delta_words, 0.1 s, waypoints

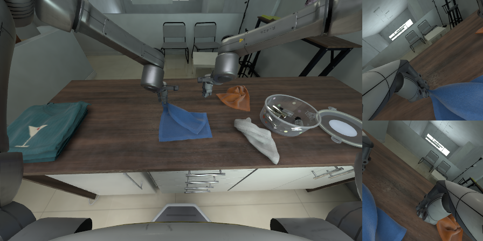R 130 396 530, 0 100 6, -8 -6 100, 0, tips 18 44 133, 25 54 136, 6 53 135, -11 55 131. L -91 431 523, 0 100 6, 3 6 -100, 0, tips 17 -40 135, 26 -54 136, 10 -57 137, -11 -51 132. Base. Head 0 49. Camera 1379, 0 75 66, 100 0 0

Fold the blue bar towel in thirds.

R right 1 down 5 near 16 open 10t498489500i502515503m501512501r500511501 L left 2 down 7 away 14 tipaway 0t506455475i493524488m495517491r500500500 B500500500 E504498
